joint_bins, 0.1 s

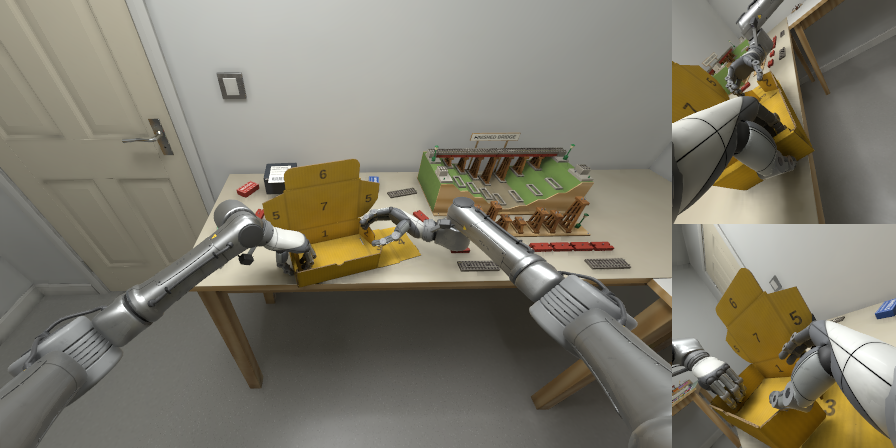R joints 46 35 -35 54 140 -57 -24, 721 -115 935, -30 91 -28, 90 37 23, 54, tips 13 16 134, 24 86 136, 6 86 135, -11 86 131. L joints 39 34 -39 100 67 -68 -23, 631 88 883, 2 -5 -100, -29 96 -6, 20, tips 15 -32 134, 25 -69 135, 6 -68 135, -12 -67 132. Torso joints 774. Base. Camera 137 -2 1480, 75 -2 -66, -2 -100 0

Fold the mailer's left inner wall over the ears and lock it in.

128 127 129 127 128 127 126 123 128 132 127 128 127 128 128 128 128 128 128 128 128 128 128 128 128 128 128 46 128 128 128 128 128 128 128 128 128 128 128 128 128 128 128 128
